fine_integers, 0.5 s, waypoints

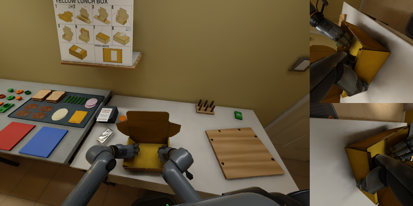R 365 -132 834, 58 -42 -70, 7 88 -47, 7, tips 17 41 123, 25 67 123, 6 61 124, -14 57 120. L 408 96 833, 56 -2 -82, 17 98 9, 33, tips 17 -29 123, 27 -82 125, 6 -75 124, -15 -71 121. Base. Camera 128 -12 1504, 68 -10 -72, -15 -99 0
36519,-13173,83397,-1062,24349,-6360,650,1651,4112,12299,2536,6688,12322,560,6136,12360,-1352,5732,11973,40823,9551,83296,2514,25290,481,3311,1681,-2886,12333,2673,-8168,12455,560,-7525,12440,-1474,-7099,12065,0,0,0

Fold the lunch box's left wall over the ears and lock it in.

36436,-13251,83347,-960,24481,-5985,0,1451,6706,11006,2636,5586,12030,560,5404,12126,-1360,5715,11974,40913,9600,83343,2424,25325,107,389,2005,-5724,11240,2544,-6416,12242,560,-6530,12173,-1491,-6894,12004,6,0,3
